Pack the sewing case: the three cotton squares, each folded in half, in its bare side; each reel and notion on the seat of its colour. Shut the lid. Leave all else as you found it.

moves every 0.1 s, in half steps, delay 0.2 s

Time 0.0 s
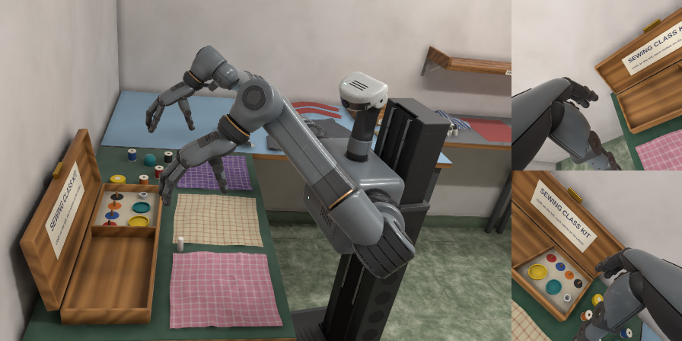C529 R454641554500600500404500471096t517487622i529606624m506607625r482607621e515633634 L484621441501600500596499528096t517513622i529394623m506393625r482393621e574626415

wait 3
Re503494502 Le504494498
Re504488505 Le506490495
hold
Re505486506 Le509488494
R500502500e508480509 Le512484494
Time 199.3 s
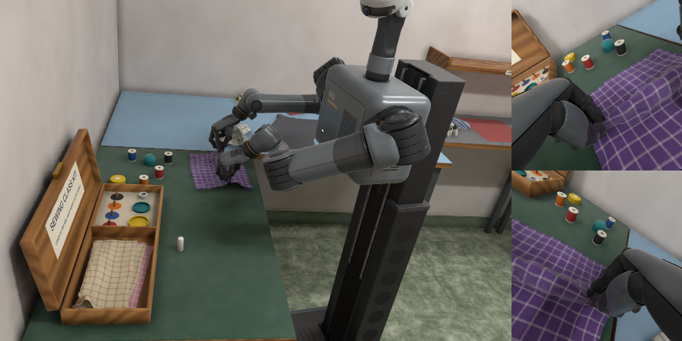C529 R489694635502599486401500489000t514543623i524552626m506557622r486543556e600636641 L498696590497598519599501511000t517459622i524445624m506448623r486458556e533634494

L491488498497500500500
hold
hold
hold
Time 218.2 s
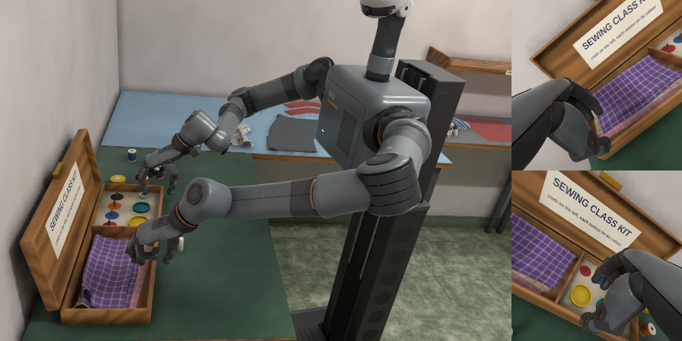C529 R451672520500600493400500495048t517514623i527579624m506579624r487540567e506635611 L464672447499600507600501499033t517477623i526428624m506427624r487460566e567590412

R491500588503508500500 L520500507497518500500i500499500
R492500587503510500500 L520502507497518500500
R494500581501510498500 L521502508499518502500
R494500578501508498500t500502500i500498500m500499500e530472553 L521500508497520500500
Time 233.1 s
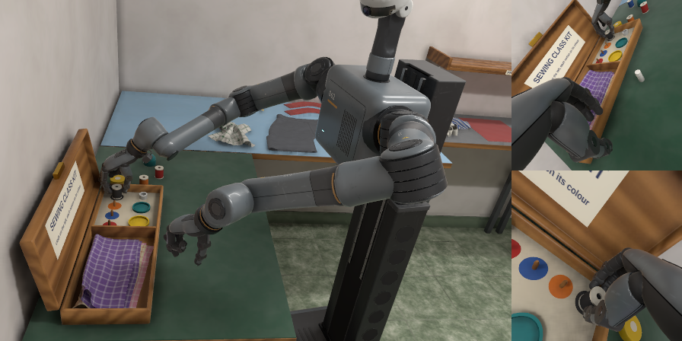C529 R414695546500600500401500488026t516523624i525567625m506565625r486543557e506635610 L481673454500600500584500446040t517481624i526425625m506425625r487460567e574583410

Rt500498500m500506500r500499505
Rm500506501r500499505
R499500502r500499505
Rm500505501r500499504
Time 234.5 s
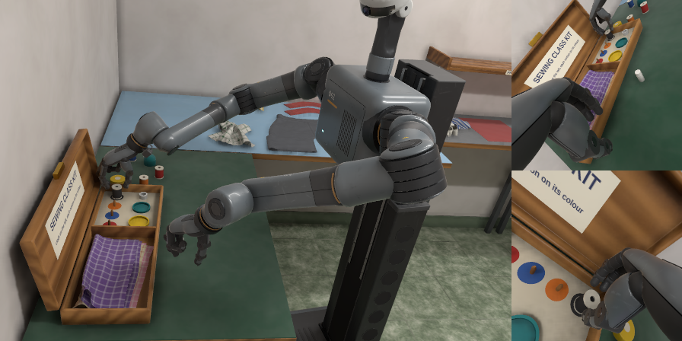C529 R414689546500600500401500488037t516520624i526573625m506574624r487541567e505634612 L481673454500600500584500446040t517481624i526425625m506425625r487460567e574583410

hold
R503492500500502500500t500499500i500502500m500502500
R506482502
R506478505
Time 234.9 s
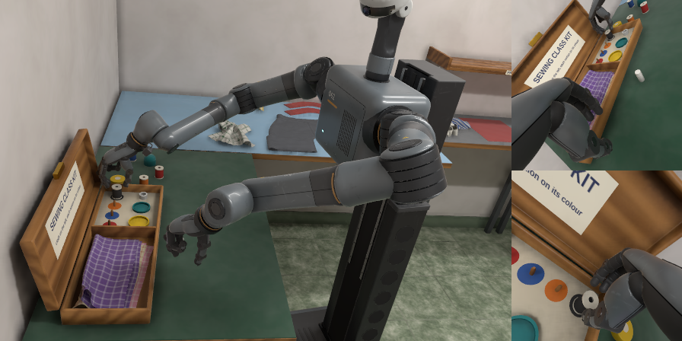C529 R414689547500600500401500488037t516520624i526573625m506573624r487541567e505633612 L481673454500600500584500446040t517481624i526425625m506425625r487460567e574583410

R508480509t501497500i500502500m500502500
R514486521i500503500m500502500
R522494531500502500500m500502500
R530498547
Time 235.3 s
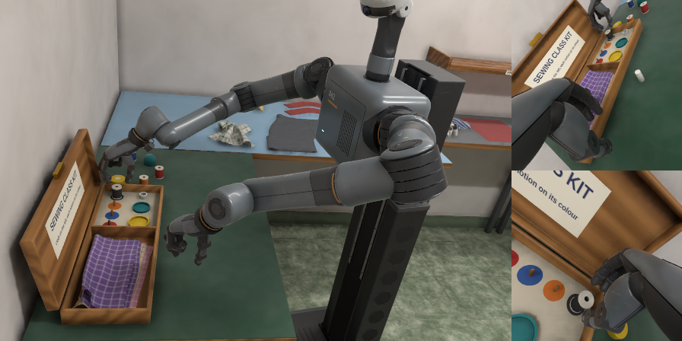C529 R416685548500600500401500489041t517518624i526576625m506576625r487541567e506632615 L481673454500600500584500446040t517481624i526425625m506425625r487460567e574583410

R531498558500504500500
R531498558
R529498552500504500500e528482546
R523504542
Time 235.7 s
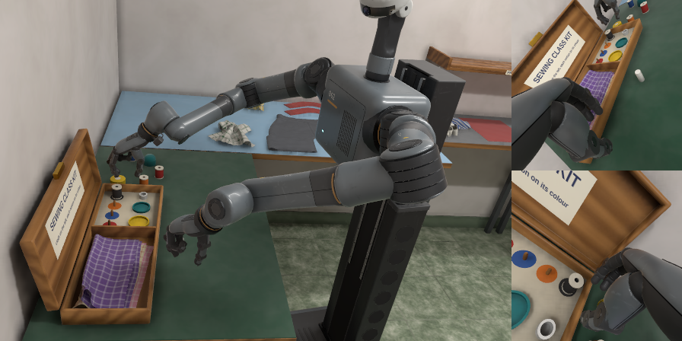C529 R422684559499600500400499491044t517517624i526578625m506578625r487541567e513631626 L481673454500600500584500446040t517481624i526425625m506425625r487460567e574583410

R518508533501502498500
R516514529500504497500
R512516527
R512518524500502500500
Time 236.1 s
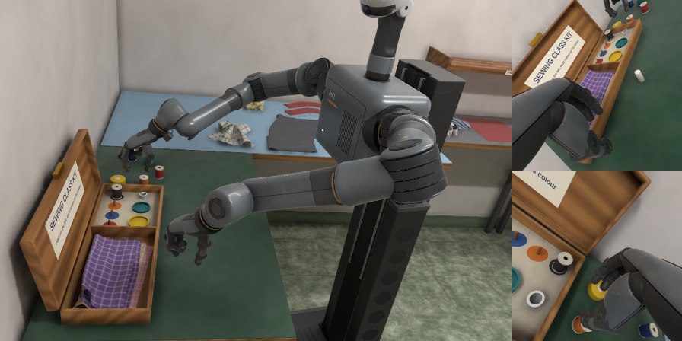C529 R427685567500600500400500493044t517517624i526578625m506578625r487541567e518628633 L481673454500600500584500446040t517481624i526425625m506425625r487460567e574583410

R512518521
R508514516500502500500
R504510508
R502506504
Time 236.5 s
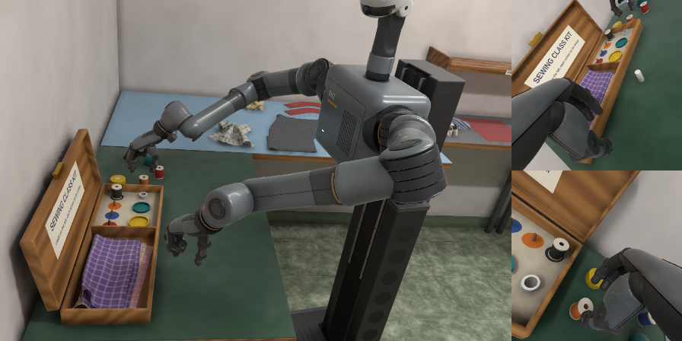C529 R429689572500600500400500495044t517517624i526578625m506578625r487541567e521628635 L481673454500600500584500446040t517481624i526425625m506425625r487460567e574583410

hold
hold
hold
R498506499
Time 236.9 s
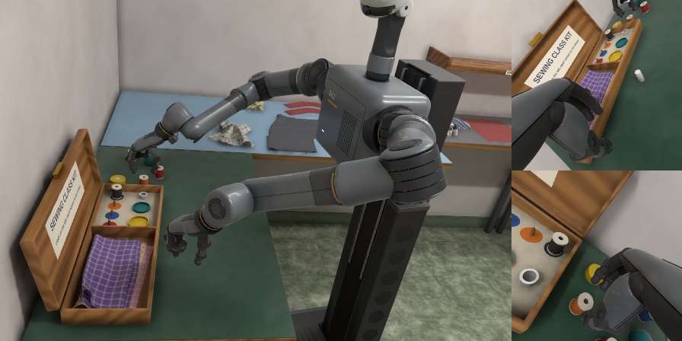C529 R429690573500600500400500495044t517517624i526578625m506578625r487541567e521629635 L481673454500600500584500446040t517481624i526425625m506425625r487460567e574583410

R498514499
R498522499
R498524499502500501500
R498524499
R500522500
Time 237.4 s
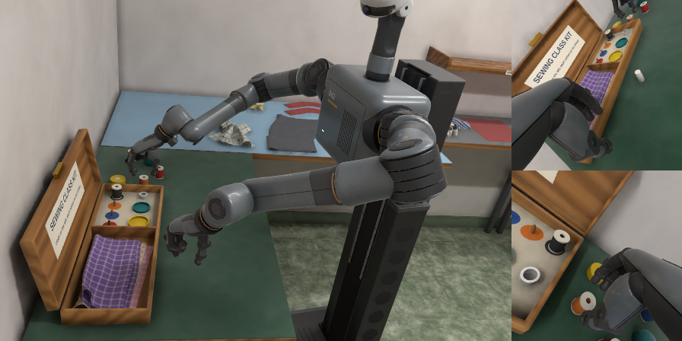C529 R429694573500600500400500495044t517517624i526578625m506578625r487541567e521631634 L481673454500600500584500446040t517481624i526425625m506425625r487460567e574583410

R500518500
R500516500
R500514500
R500510500
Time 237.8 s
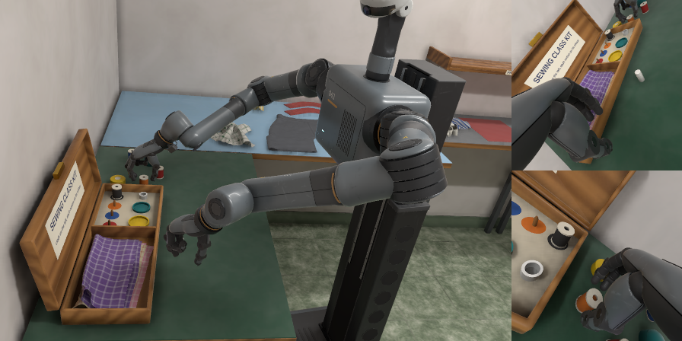C529 R429698573500600500400500495044t517517624i526578625m506578625r487541567e521633633 L481673454500600500584500446040t517481624i526425625m506425625r487460567e574583410

hold
hold
hold
Rt500505500i500495500m500495500
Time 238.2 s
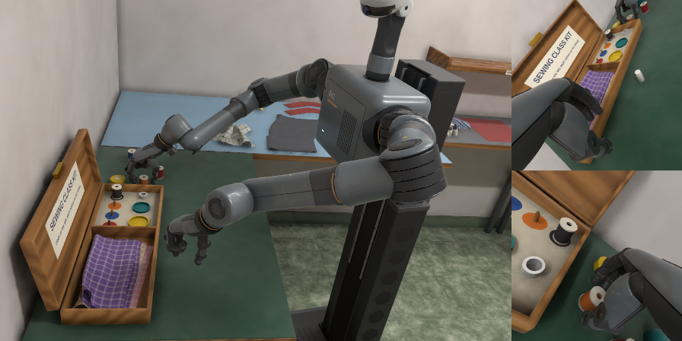C529 R429700573500600500400500495044t517517624i526578625m506578625r487541567e521634632 L481673454500600500584500446040t517481624i526425625m506425625r487460567e574583410

hold
Rt500505500i500495500m500495500
Rt500504500i500495500m500495500
Rt500504500i500495500m500495500
Ri500495500m500495500
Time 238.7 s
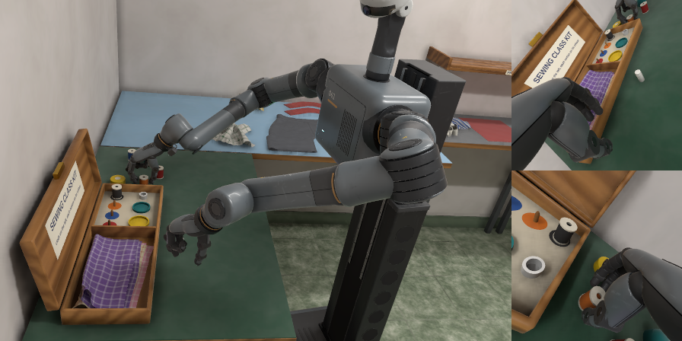C529 R429700573500600500400500495033t517522624i526572625m506572625r487541567e521634632 L481673454500600500584500446040t517481624i526425625m506425625r487460567e574583410

Rt500504500i499495500m500495500
Rt499504500i499495500m500495500
Rt500504500i499494500m500495500
Rt500499500i500500499m500495500
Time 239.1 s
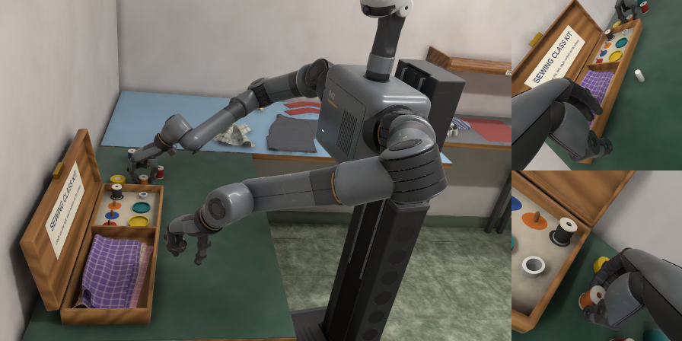C529 R429700573500600500400500495024t517525624i525566625m506565625r487541567e521634632 L481673454500600500584500446040t517481624i526425625m506425625r487460567e574583410

Rt501504499i500497499m500499499
Rt501510497i500496498m500498498r500500498
Rt501516496i499493498m500496497r500500497
Rm500495498
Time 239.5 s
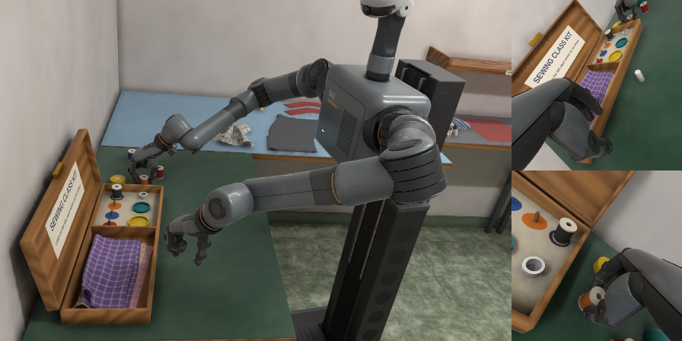C529 R429700573500600500400500495022t517525624i525565625m506564624r487541567e521634632 L481673454500600500584500446040t517481624i526425625m506425625r487460567e574583410

Rt501513497i499492498r500500497
Rr500500497
hold
Rr500500497
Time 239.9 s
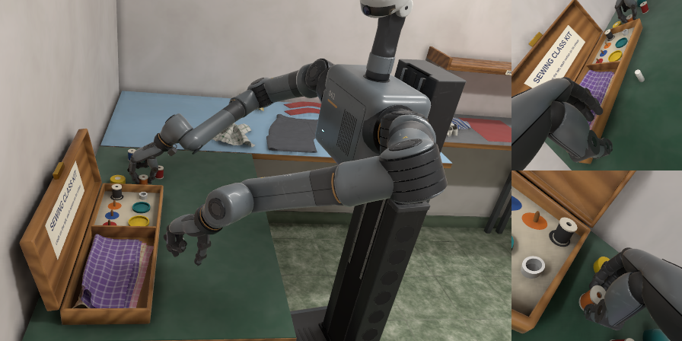C529 R429700573500600500400500495021t517527623i525565624m506564624r487541563e521634632 L481673454500600500584500446040t517481624i526425625m506425625r487460567e574583410

hold
hold
R502494501r500501497
R502486501
R500476500
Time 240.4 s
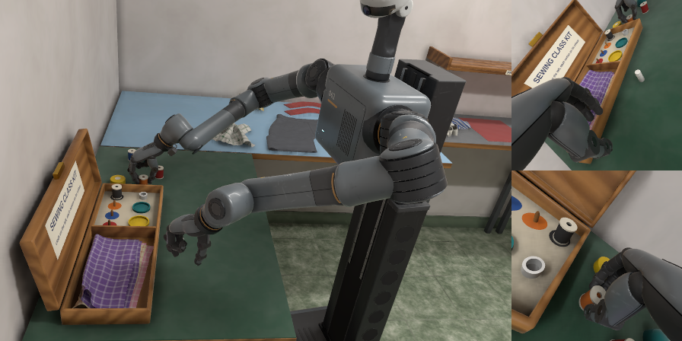C529 R429700573500600500400500495021t517527623i525565625m506564624r487541559e521633633 L481673454500600500584500446040t517481624i526425625m506425625r487460567e574583410

R500470500
R500466500498500499500r500501499
R500466500e494476511
R500468493500498500500
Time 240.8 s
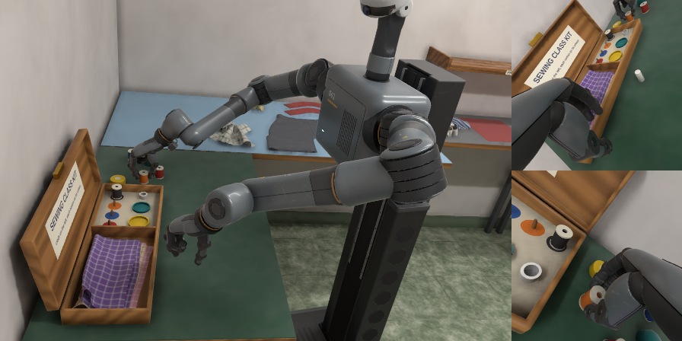C529 R429694573500600500400500495021t517527623i525565625m506564624r487542557e521631634 L481673454500600500584500446040t517481624i526425625m506425625r487460567e574583410

R499470484
R498468473
R496470465500498500500
R496476459
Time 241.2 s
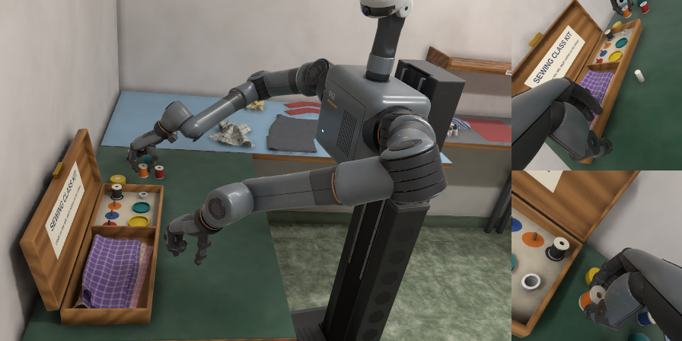C529 R429687570500600500400500495021t517527623i525565625m506564624r486543556e519628634 L481673454500600500584500446040t517481624i526425625m506425625r487460567e574583410

R495482456500498500500
R493488452
R490494450500498500500
R488496443
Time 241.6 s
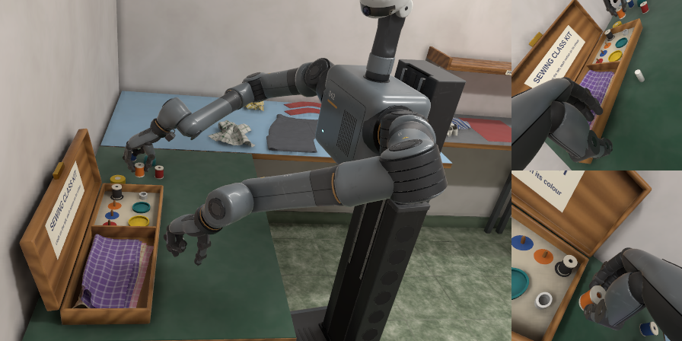C529 R428683561500600500400500493021t517527623i525565625m506564624r486543556e515629629 L481673454500600500584500446040t517481624i526425625m506425625r487460567e574583410

R487496440500498500500
R486496439500496500500
R484498441
R484498451
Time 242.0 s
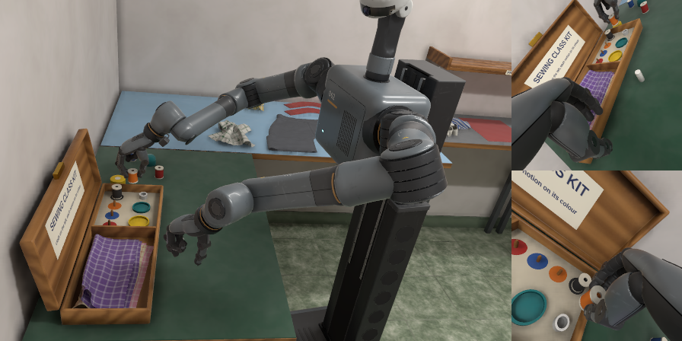C529 R425682548500600500400500491021t517527623i525565625m506564624r486543556e509632620 L481673454500600500584500446040t517481624i526425625m506425625r487460567e574583410

R483498462499498502500
R483502472
R482504477500498500500
R482504481500498500500
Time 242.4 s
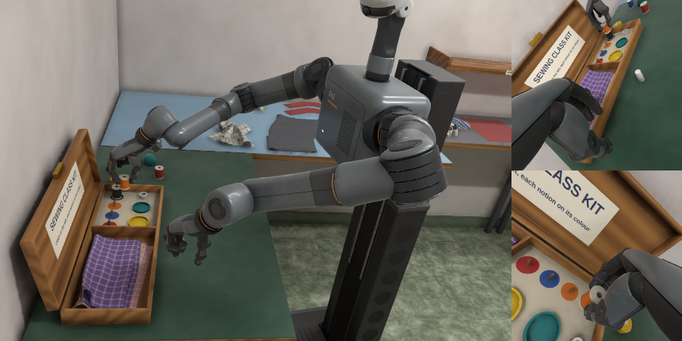C529 R421682539500600500401500490021t517527623i525565625m506564624r486543556e505633611 L481673454500600500584500446040t517481624i526425625m506425625r487460567e574583410

R482508484
R484510485
R486508489500498500500e492494484
R489506492
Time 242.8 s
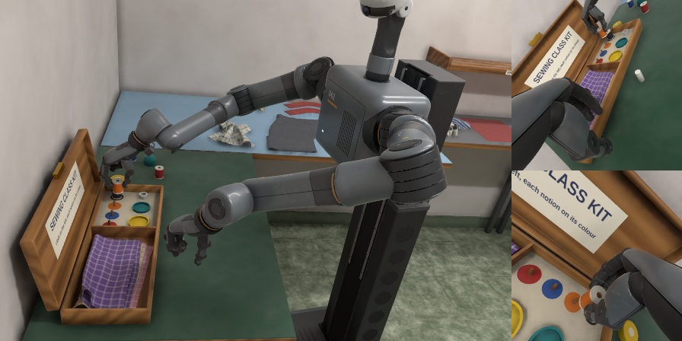C529 R417684535500600500401500489021t517527623i525565625m506564624r486543556e503634606 L481673454500600500584500446040t517481624i526425625m506425625r487460567e574583410

R494504495
R498504499
hold
hold
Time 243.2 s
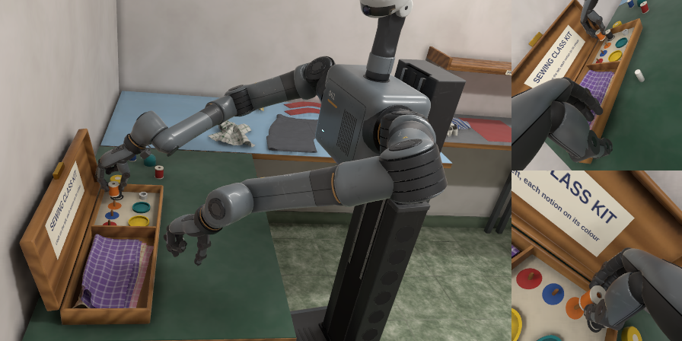C529 R415685534500600500401500488021t517527623i525565625m506564624r486543556e502633604 L481673454500600500584500446040t517481624i526425625m506425625r487460567e574583410

R500504500
R500508500
R501514498
R503518500
R502516501
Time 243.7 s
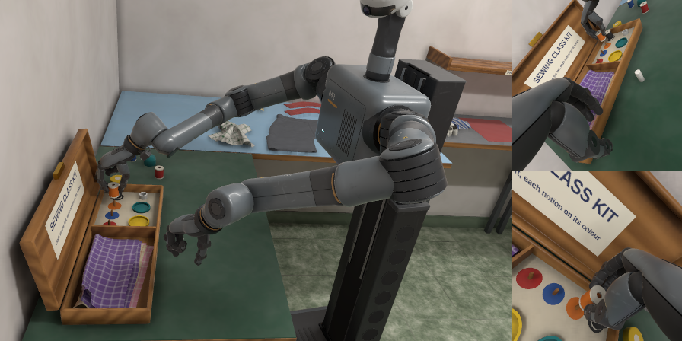C529 R415686534500600500401500488021t517527623i525565625m506564624r486543556e502634603 L481673454500600500584500446040t517481624i526425625m506425625r487460567e574583410

R500510500
R500504500499500502500
hold
hold
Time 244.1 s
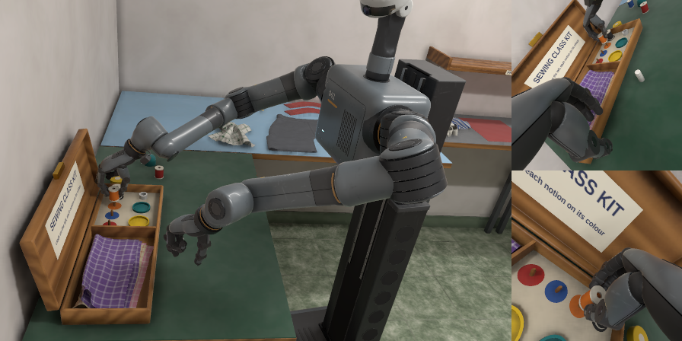C529 R416689534500600500401500488021t517527623i525565625m506564624r486543556e503635603 L481673454500600500584500446040t517481624i526425625m506425625r487460567e574583410

hold
R501500498
R501504498
R500506500
R500508500t503513497
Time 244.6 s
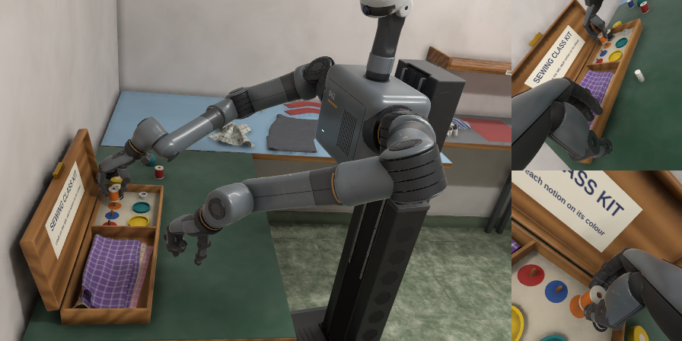C529 R416689534499600500401499488021t517527623i525565625m506564624r486543556e503635603 L481673454500600500584500446040t517481624i526425625m506425625r487460567e574583410

R500508500
R502510501
R500508503
R500508500
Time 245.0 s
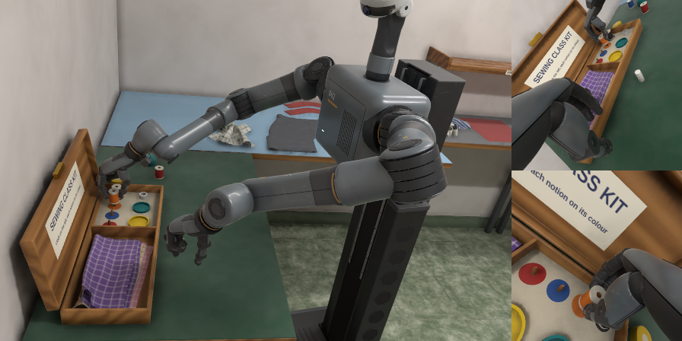C529 R416691534499600500401499488021t518527623i525565625m506563624r486543556e503636603 L481673454500600500584500446040t517481624i526425625m506425625r487460567e574583410

R500508500
R500508500
R500508500
R500508500
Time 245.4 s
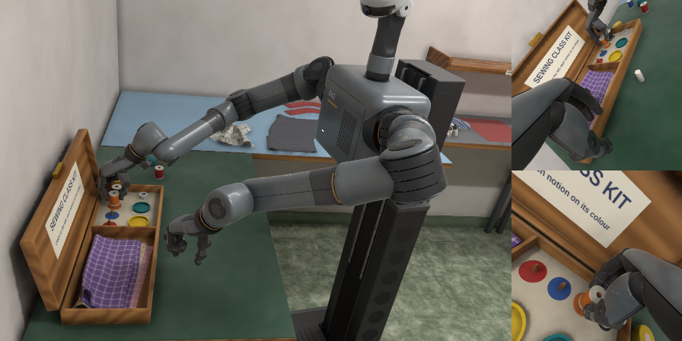C529 R416693534500600500401499488021t518527623i525565625m506563624r486543556e504636602 L481673454500600500584500446040t517481624i526425625m506425625r487460567e574583410

R500510500t500513497
R500510500
R502508501
R502508501
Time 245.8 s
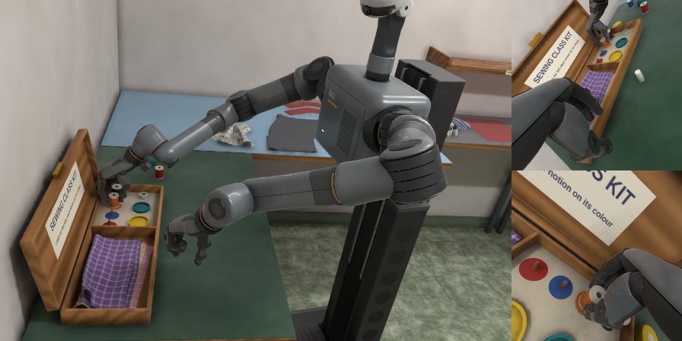C529 R415695534499600500401499488021t517527623i525565625m506563624r486543556e504637602 L481673454500600500584500446040t517481624i526425625m506425625r487460567e574583410

R502510501
R500500500
hold
hold
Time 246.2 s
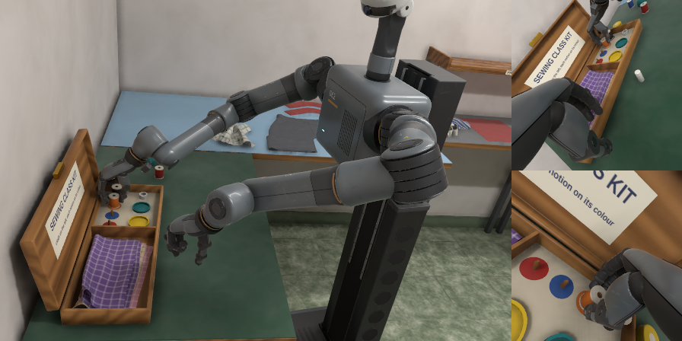C529 R416695534499600499401499488021t517527623i525565625m506563624r486543556e504637602 L481673454500600500584500446040t517481624i526425625m506425625r487460567e574583410

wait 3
Rt501507498i500496499m500497499
Rt500501500i500499500m500499500
Rt500499500i500501500m500501500
Rt500499500i500502500m500502500
Rt500498500i500502500m500503500
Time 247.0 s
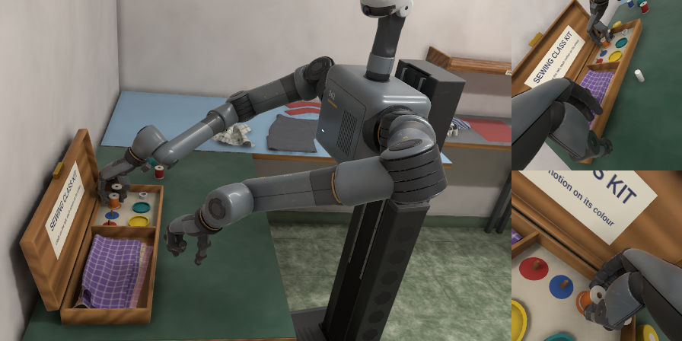C529 R415695534499600499401499488023t517525623i525565625m506564624r486543556e504637602 L481673454500600500584500446040t517481624i526425625m506425625r487460567e574583410

Rt500498500i500503500m500503500
Rt500495500i501506500m500507500r500499503
Rt500497500r500499505
Rm500507501r500500506
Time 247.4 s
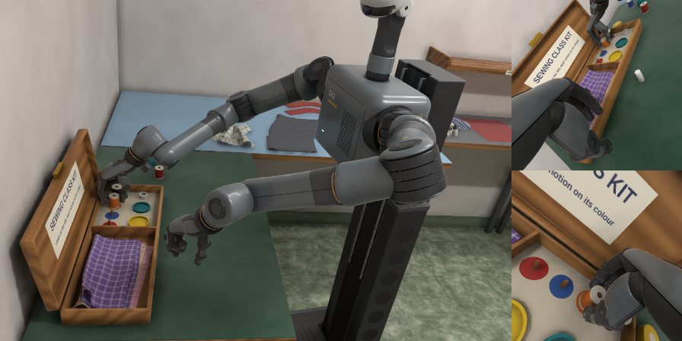C529 R415695534500600500401499488028t516523623i525568625m506567624r486542556e504637602 L481673454500600500584500446040t517481624i526425625m506425625r487460567e574583410

Rm500507501r500499506
Rm500507501r500499505
Rr500499504
Rm500506501
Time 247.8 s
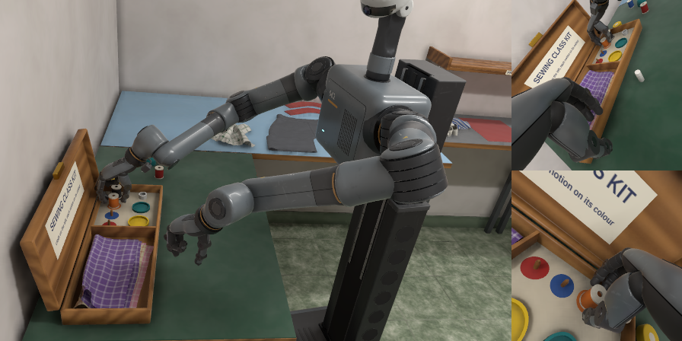C529 R416695534499600500401499488035t516521623i526573625m506571624r487541564e504637602 L481673454500600500584500446040t517481624i526425625m506425625r487460567e574583410

hold
R499498502m500505501
R499492502
R500482500
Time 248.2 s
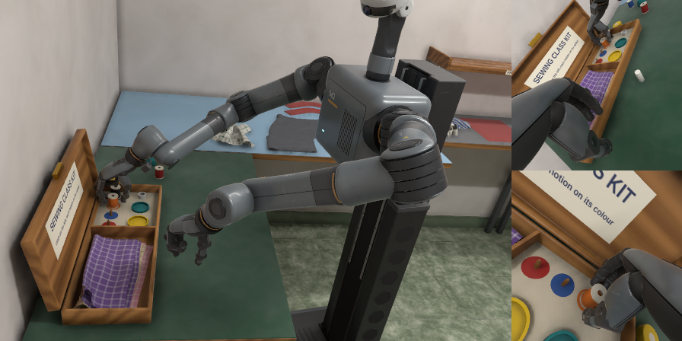C529 R416695534499600500401499488037t516521623i526573625m506575625r487541567e504637602 L481673454500600500584500446040t517481624i526425625m506425625r487460567e574583410

R501472498m500498500
R503472500m500496499
hold
hold
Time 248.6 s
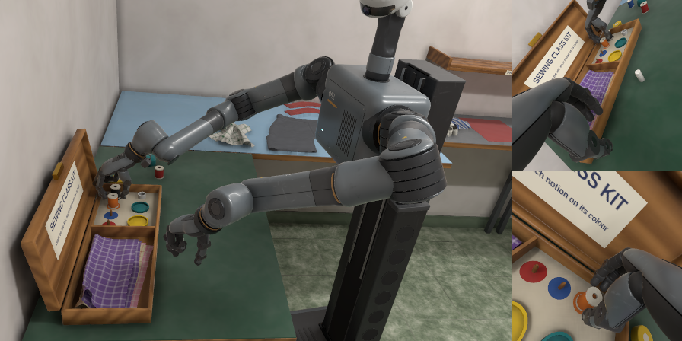C529 R416690534499600499401499488037t516521623i526573625m506575625r487541567e503636603 L481673454500600500584500446040t517481624i526425625m506425625r487460567e574583410

Rm500499500
hold
R500496500t500498500i500502500m500502500
R503486502m500502500
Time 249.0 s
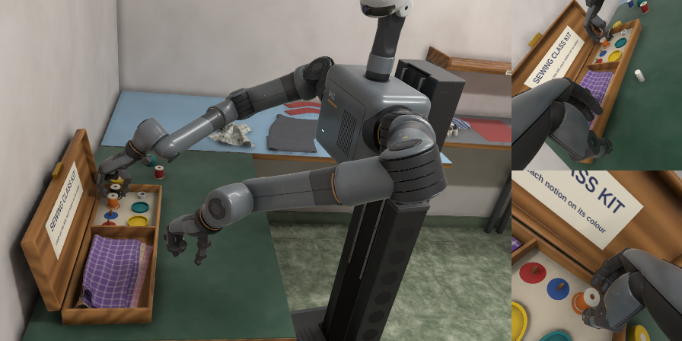C529 R416690534499600500401499488036t516521623i526573625m506573624r487541567e503635603 L481673454500600500584500446040t517481624i526425625m506425625r487460567e574583410

R504478505501500498500
R504474508
R505476514t501498500i500502500m500501500
R508480523
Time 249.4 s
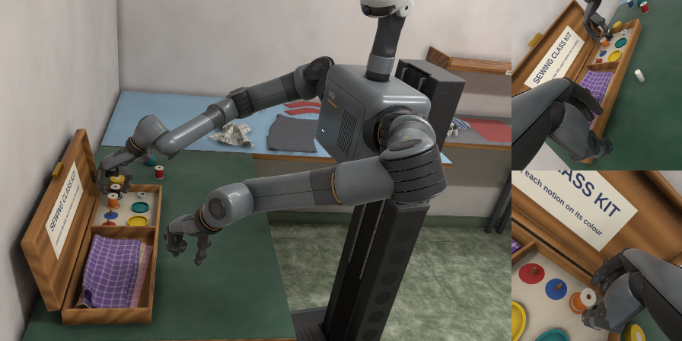C529 R416686535500600500401500488040t516519623i526575625m506575624r487541567e503634605 L481673454500600500584500446040t517481624i526425625m506425625r487460567e574583410

R508486539i500501500m500501500
R506488555500498500500t500499500
R504490568
R504490578498496499500e520480557
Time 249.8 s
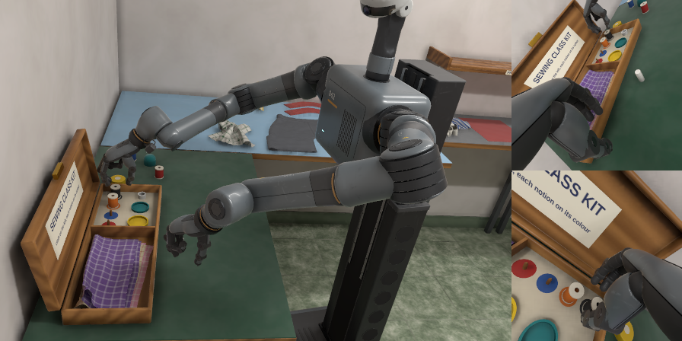C529 R418682543500600500401500487043t517517623i526577625m506576624r487541567e505633612 L481673454500600500584500446040t517481624i526425625m506425625r487460567e574583410

R503492580e522476557
R500494577500498500500e523480550
R498498573500496500500m500501500e522480544
R496500572
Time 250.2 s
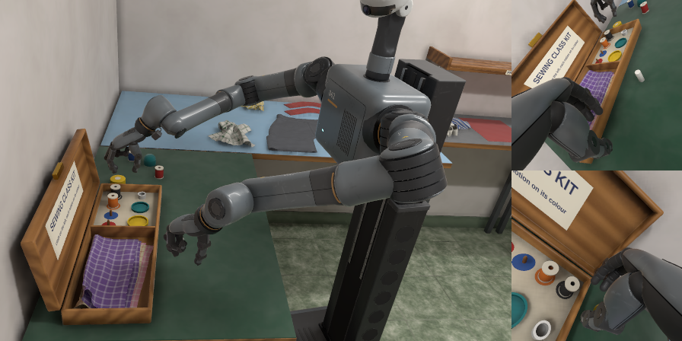C529 R418681559500600500401500485043t517517623i526576625m506576624r487541567e510629624 L481673455500600500584500446040t517481624i526425625m506425625r487460567e574583410

R494500571501498498500
R493504572501498498500
R490502573500496500500
R489504574500496500500
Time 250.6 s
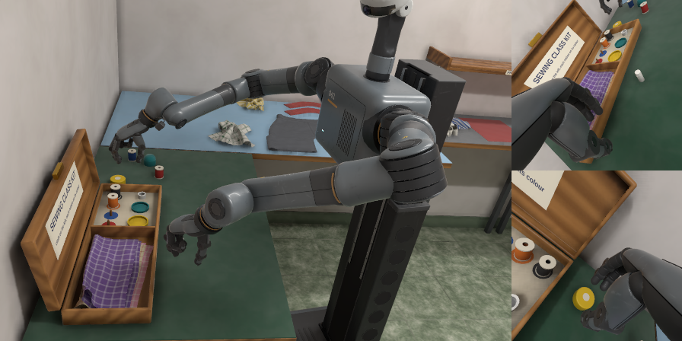C529 R417681575501600500401501483043t517517623i526577625m506577624r487541567e515625632 L481673454500600500584500446040t517481624i526425625m506425625r487460567e574583410

R489506574500496500500
R490506570
R491506568500498500500
R490508563500496500500
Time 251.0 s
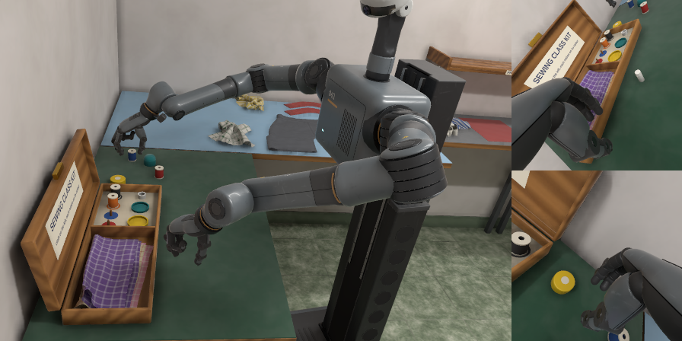C529 R414682591501600500402500480043t517517623i526576625m506577624r487541567e518621637 L481673454500600500584500446040t517481624i526425625m506425625r487460567e574583410

R490506557
R492508551
R492510547502498501500
R493512540
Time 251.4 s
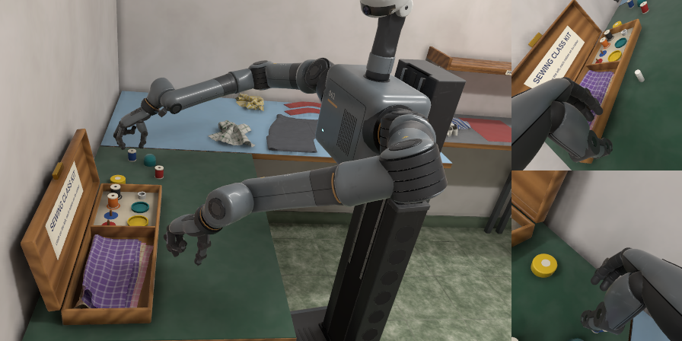C529 R412684604501600500402500478043t517517623i526577625m506577624r487541567e520619639 L481673454500600500584500446040t517481624i526425625m506425625r487460567e574583410

R494514535500498500500
R493516532e494494498
R493516530e495500496
R494516528e494504495
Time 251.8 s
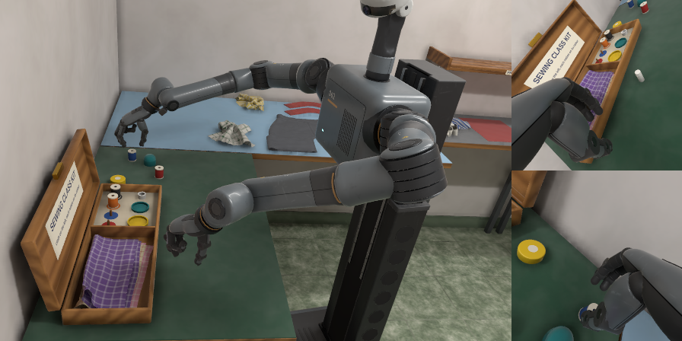C529 R411687612500600500403500477043t517517623i526577625m506577624r487541567e519619638 L481673454500600500584500446040t517481624i526425625m506425625r487460567e574583410

R496516522500498500500e496506495
R496508515
R498506509
hold
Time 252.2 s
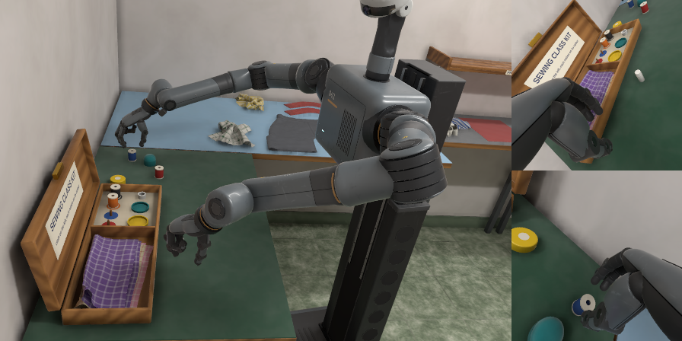C529 R409690617500600500403500476043t517517623i526576625m506577624r487541567e519620638 L481673454500600500584500446040t517481624i526425625m506425625r487460567e574583410

hold
hold
R500506500499500504500
R498514499499500512500
R498520499498500513500
